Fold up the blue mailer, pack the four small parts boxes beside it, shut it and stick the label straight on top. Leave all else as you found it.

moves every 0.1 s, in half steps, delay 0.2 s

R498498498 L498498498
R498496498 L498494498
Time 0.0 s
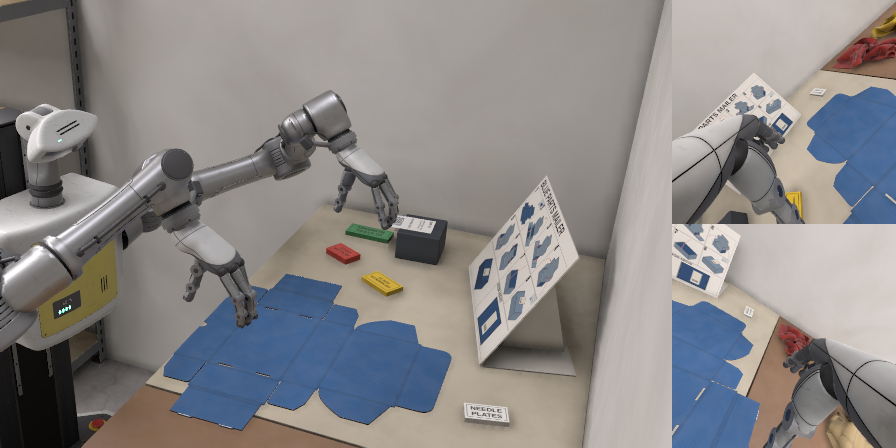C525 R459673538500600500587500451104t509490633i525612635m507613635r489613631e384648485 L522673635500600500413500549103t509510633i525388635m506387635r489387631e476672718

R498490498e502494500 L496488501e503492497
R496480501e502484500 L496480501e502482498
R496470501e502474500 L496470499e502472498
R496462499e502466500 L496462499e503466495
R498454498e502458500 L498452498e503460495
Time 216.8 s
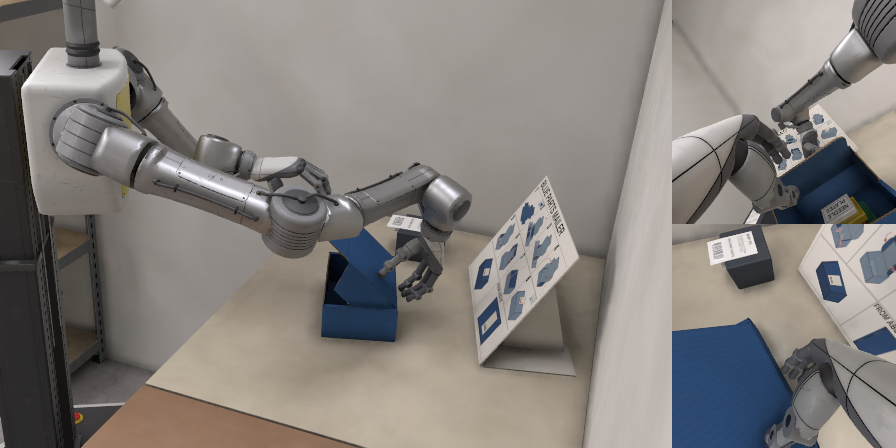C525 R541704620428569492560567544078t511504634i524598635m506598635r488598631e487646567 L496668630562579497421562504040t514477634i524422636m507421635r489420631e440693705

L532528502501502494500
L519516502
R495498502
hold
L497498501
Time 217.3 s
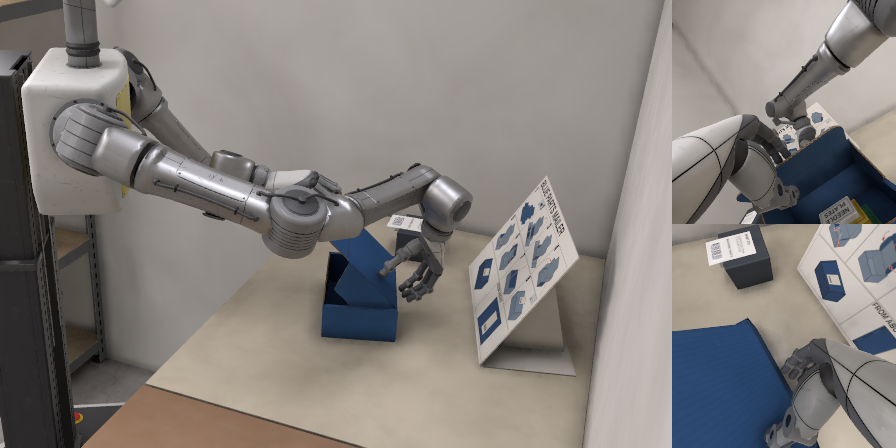C525 R541704620428569492560567543078t511504634i524598635m506598635r488598631e487646567 L503674629564577496423564505040t514477634i524422636m507421635r489420631e438693709

Lt500498500i500503500m500502500r500502500
R497498501 Lt501495500i500506500m500505500r500505500
Lt501495500i500507500r500505500
Lt501495500i500507499m500505500r500505500
Lt501496500i500507499m500505500r500505500
Lt501496500i500506500m500505500r500505500
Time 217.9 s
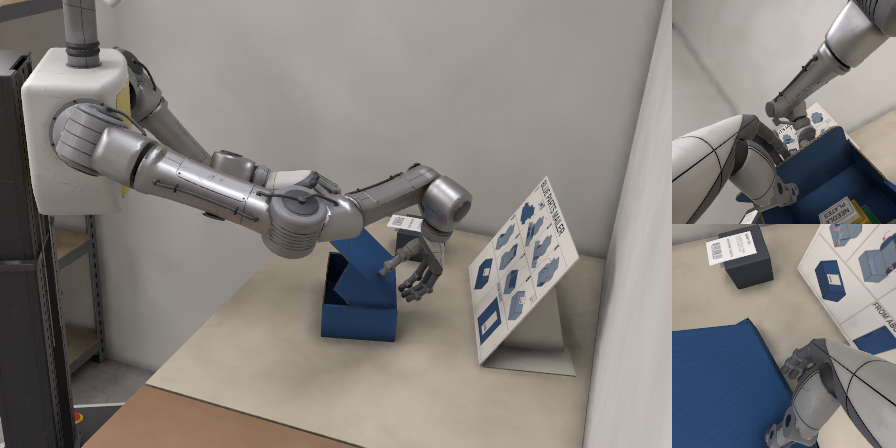C525 R541704620428569492560567543078t511504634i524598635m506598635r488598631e487646567 L503674629564577496423564505028t515472634i524429636m507426635r489426631e438693709

Lt501496500i501500500m500505500r500505500
Lt501496500i500498500m500505500r500505500
Lt501496500m500505500r500505500
Lt501496500i500499500m500501500r500505500
Lt501496500r500505500
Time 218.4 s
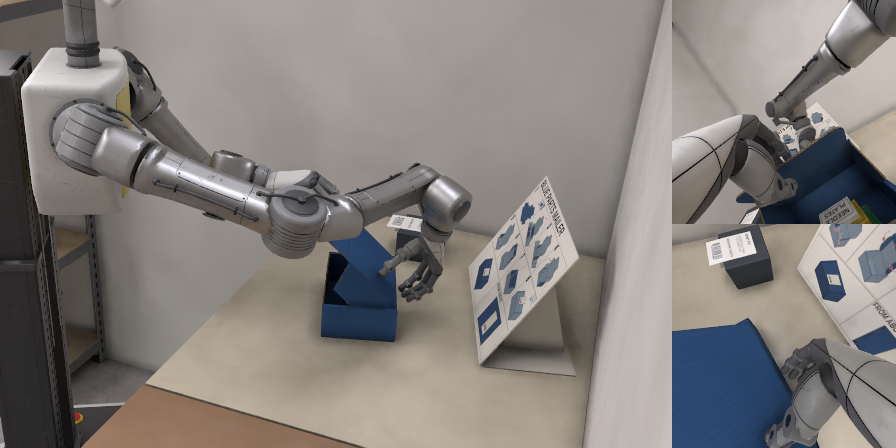C525 R541704620428569492560567543078t511504634i524598635m506598635r488598631e487646567 L503674629564577496423564505019t516467634i525430636m507432636r489433631e438693709

Lt501496500m500499500r500501500
Lt501496500m500499500
Lt501496500
Lt501496500
hold
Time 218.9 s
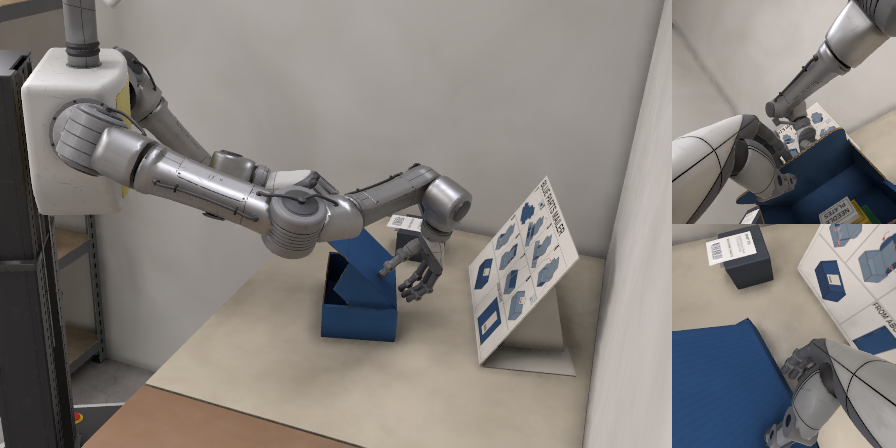C525 R541704620428569492560567543078t511504634i524598635m506598635r488598631e487647567 L503674629564577496423564505013t517461634i525430636m507432636r489435632e438693709

Lt501497500
Lt500497500
Lt500497500
Lt500501500i500502500m500501500r500501499
Lt500496498i499505499m500503499r500502499
Lt501492497i499507499m500504499
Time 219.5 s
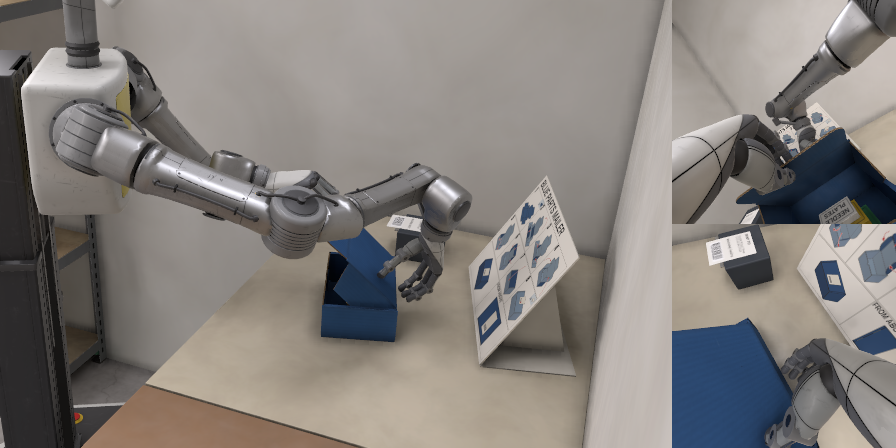C525 R541704620428569492560567543077t511504634i524598635m506598635r488598631e487647567 L503674629564577496423564505007t518455634i525430636m507432636r489435632e438693709

Lt501490496i499506498
Lt500493498m500503499
Lt500495498
Lt500495498
Lt500495498
Lt500495498
Lt500495498
R496498500501500498500 L493504501498500499500t500495498
R493500501503502490500 L474530503498500495500t500495498e481514517
R489502499507506481500 L454562504499500488500t500495498e458528531
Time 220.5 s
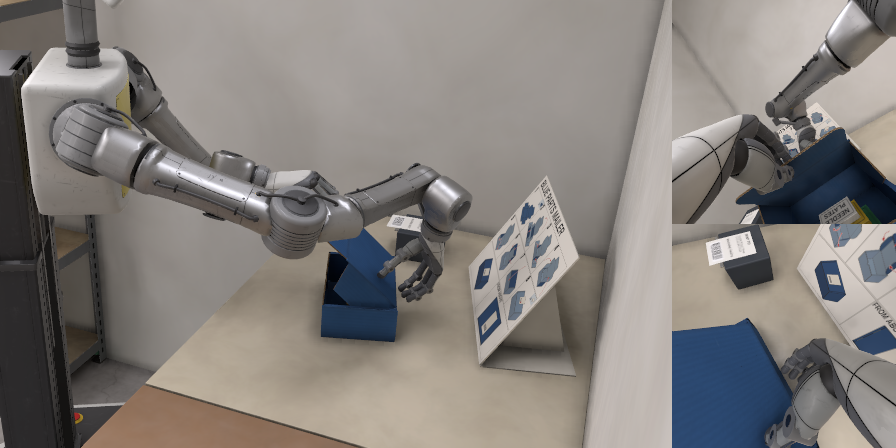C525 R541704620428569492560567543077t511504634i524598635m506598635r488598631e486647566 L503674629564577496423564505000t518451632i524435634m507435635r489435631e438694709

R486502498509508476500 L447586503500500487500t500495498e444536538
R484504497511510472500e470522428 L454598504498500486500t500495498e440534538
R483506498512510470500 L465604503498500486500t500494498e446528534
R485508499513508468500 L476606504500500487500t500493498i500502500e453522528
R487508498514508471500 L488592503500500487500t500492497e466516519
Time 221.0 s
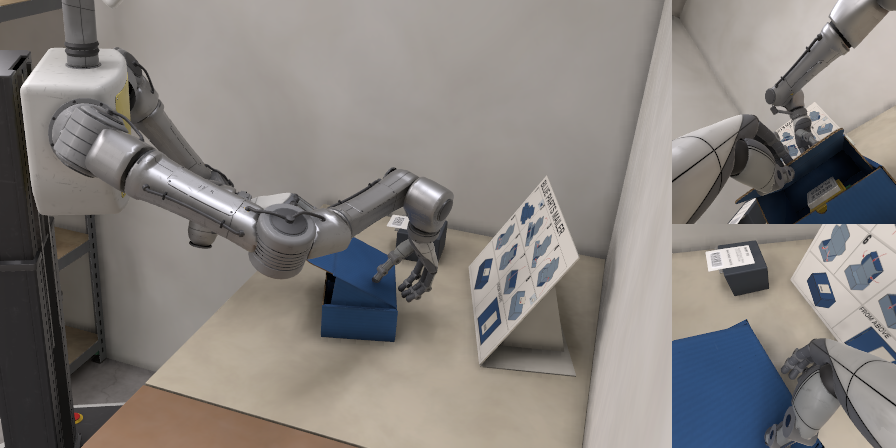C525 R539706619446584503576548543077t511504634i524598635m506598635r488598631e480652549 L492694630573568495432573504002t518453633i524435634m507434635r489436631e425702717

R487508498512508475500 L496578503500500487500t500491497e479510512
R489504499509506482500 L506558501499500488500t501490496e493504505
L511544501499502493500t501490496
R498500504499500502500 L517532502t501489496i500503499
R503498504496496509500i501497501 L519522502501500503500t501490497i500503499
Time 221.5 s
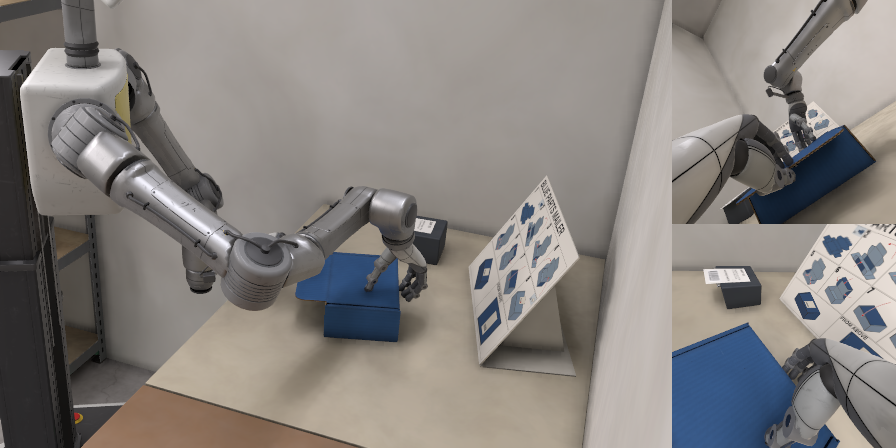C525 R537708619463592513586528542079t511504634i524600635m506598635r488598631e472658538 L491711630581558495442582504008t517458634i524434635m507432635r489436631e420704720

R507496503493494519500i501495501 L519508502t501491497i500502499m499505500
R509494504489492528500i502493501 L517494502
R508492506487490532500 L514476502
R505492507487490532500i501491501 L514456502
R502492505488490530500i501489502 L517442502e525484499
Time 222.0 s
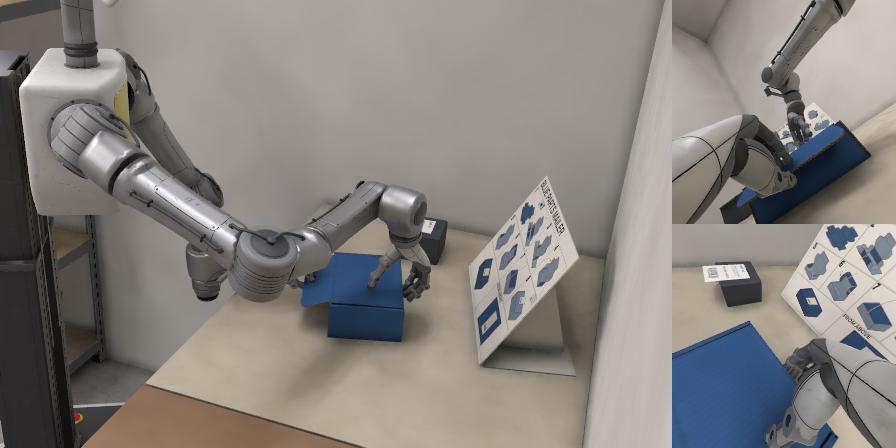C525 R539706619451587506580542543080t511504634i524603634m506598635r488598631e479653547 L494711630581558495442582504011t516461635i524435634m506433634r489437631e421704719

R502492505488490530500i501488502 L518436500t501490497i500502500m500502500e529482499
R502494505490490526500 L521444499498500499500t500491498i500503500m500504499e529482496
R500494504491490522500i501488501 L527456500499500497500t500492498i499504499
L531478500500500496500t500493498r500501500
R495496502497496505500 L534498499500500496500t500494498m500503499
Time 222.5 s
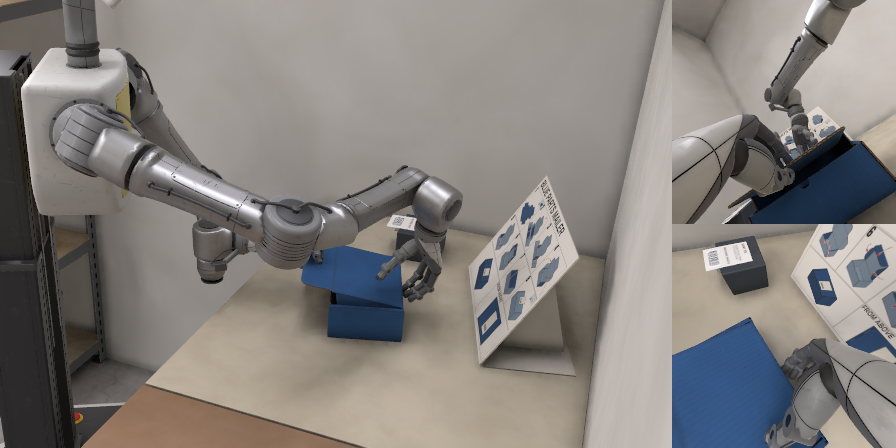C525 R541704620431573495564564543078t511504634i525599636m506598635r488598631e486646564 L498698630581558495442581504001t518454633i525436634m506436634r489437631e427700719

L538510499t499493497
Ri500491500 L538512499t499493498
L527508500t499493498
L513504502t499494498r500501500
Lt499494498
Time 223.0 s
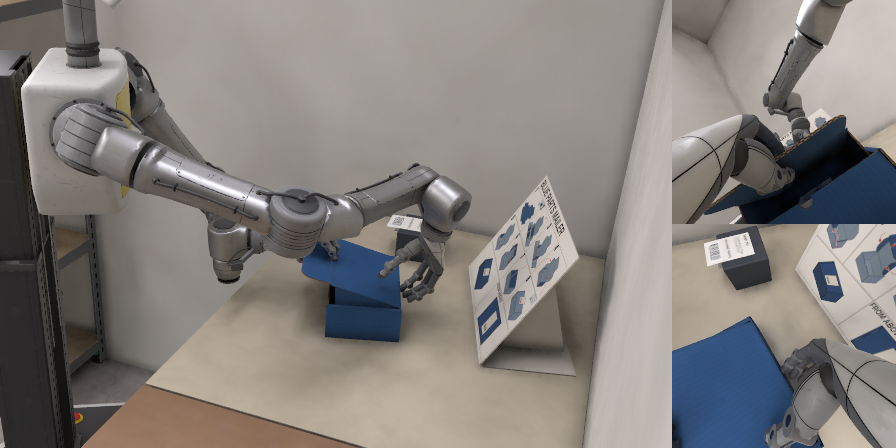C525 R541704620429570493561567543077t511504634i525598636m506598635r488598631e487646566 L507698629583556495444583504000t518453634i524437634m506437634r489437631e430698717

Lt498494498
Lt499495499m500501500
Lt500498500i500501500
Lt500500499i500499500m500499500r500499500
Lt500501499
Ri500492500 Li500499500m500499500r500498500
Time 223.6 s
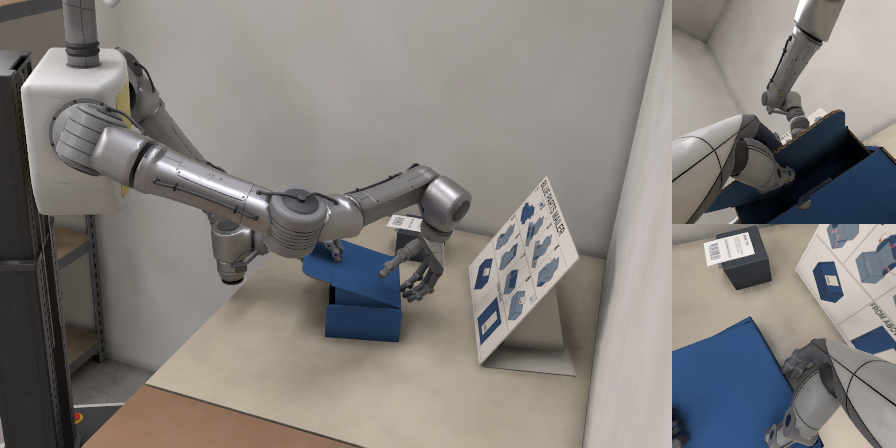C525 R541704620429570493561567543077t511504634i525596636m506598635r488598631e487646566 L508699629583556495444583504001t518454634i524436634m506436634r489437631e430698717

Lt500501500i500499500m500499500r500498500
Lt499503500i500497500m500497500r500497500
Ri500494500 Lt499504500i500495500m500496500r500497500
Lt499504500m500496500
Ri500496500 Lt499503500i500498500m500497500
